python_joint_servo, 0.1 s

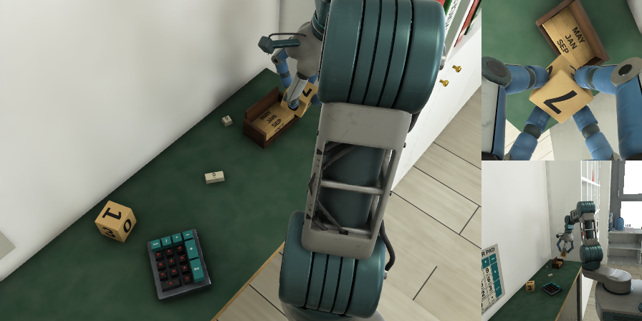R joints 25 39 11 106 -19 54 37, 443 -386 138, 22 -2 -97, 9 -100 4, 43, tips 0 -32 157, 31 0 158, 0 30 158, -31 0 157. Torso joints 489. Camera 145 165 765, 37 -45 -81, -79 -61 -3
arm.servo_j([0.444, 0.679, 0.195, 1.854, -0.329, 0.945, 0.639])
arm.gripper.move(0.043)
arm.move_thumb(0.000, -0.032, 0.157)
arm.move_index(0.031, 0.000, 0.158)
arm.move_middle(0.000, 0.030, 0.158)
arm.move_ring(-0.031, 0.000, 0.157)
torso.move(0.489)

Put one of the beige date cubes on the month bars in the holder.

arm.servo_j([0.428, 0.696, 0.235, 1.871, -0.323, 0.880, 0.779])
arm.gripper.move(0.028)
arm.move_thumb(0.000, -0.023, 0.154)
arm.move_index(0.016, 0.000, 0.152)
arm.move_middle(0.000, 0.015, 0.151)
arm.move_ring(-0.016, 0.000, 0.152)
